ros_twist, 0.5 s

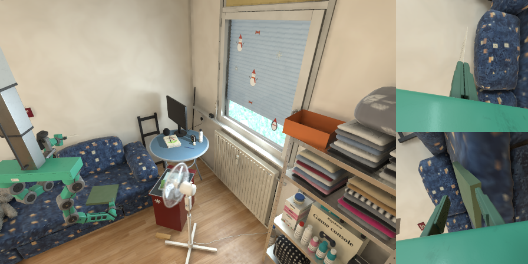R 341 -311 474, 94 26 -21, -21 -5 -98, 56. L 581 76 1145, 94 -12 -31, -31 4 -95, 0. Base. Camera -1302 -1147 2196, 87 -4 -49, -6 -100 -2

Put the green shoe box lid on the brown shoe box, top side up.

right_twist: {linear: {x: 0.037, y: 0.011, z: -0.082}, angular: {x: 0.12, y: -0.43, z: -0.01}}
right_gripper: {position: 0.056}
left_twist: {linear: {x: 0.000, y: 0.000, z: 0.000}, angular: {x: 0.00, y: 0.00, z: 0.00}}
left_gripper: {position: 0.000}
cmd_vel: {linear: {x: 0.000, y: 0.000}, angular: {z: 0.000}}
